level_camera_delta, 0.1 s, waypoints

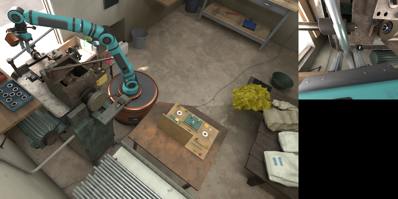R -746 925 987, -9 96 -25, 93 0 -37, 34. Base. Camera 2077, 10 82 56, 99 -13 0

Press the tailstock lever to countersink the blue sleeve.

R499500500500501500500 B500500500
